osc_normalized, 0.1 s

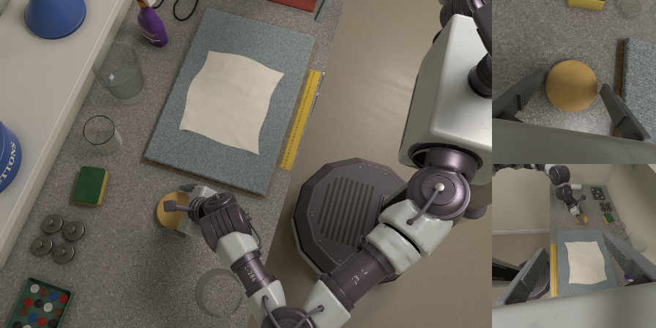R 430 -80 1306, 16 79 -60, 95 4 31, 104. L 581 324 954, 61 -2 -79, -4 -100 0, 104. Camera 339 498 2045, 10 -30 -95, -95 -31 0

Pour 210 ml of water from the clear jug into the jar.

[0.000, 0.000, 0.000, 0.000, 0.000, 0.000, -1.00, 0.003, -0.040, 0.107, 0.000, 0.001, -0.005, -0.23]
